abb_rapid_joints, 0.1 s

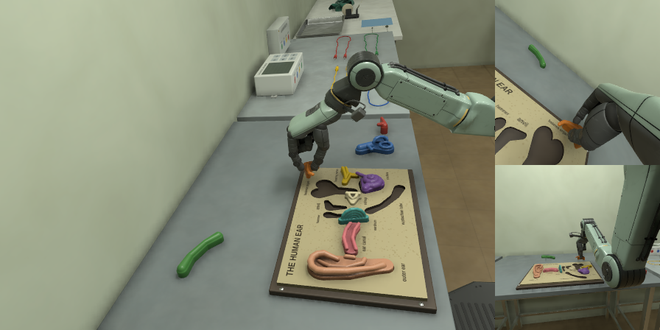R joints -1 7 113 -3 -79 2, 614 22 79, 5 -2 -100, 100 -3 5, 4, tips 19 40 149, 21 72 150, 8 54 76, -14 51 68. Torso joints 715. Camera 547 853 583, 22 -84 -50, -97 -17 -14
MoveAbsJ [-1.5,6.5,112.5,-3.0,-79.5,2.5], vmax, fine, tool0;
g_MoveTo 3.9;
Set_thumb [19.3,39.8,148.7];
Set_index [21.2,71.6,150.5];
Set_middle [8.4,54.0,75.8];
Set_ring [-13.5,51.5,67.7];
Set_torso [715.3];

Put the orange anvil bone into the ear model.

MoveAbsJ [1.5,6.0,112.9,10.3,-80.4,-15.0], vmax, fine, tool0;
g_MoveTo 0.0;
Set_thumb [20.5,47.1,147.0];
Set_index [22.2,63.8,148.3];
Set_middle [8.3,54.0,75.6];
Set_ring [-13.5,50.6,68.3];
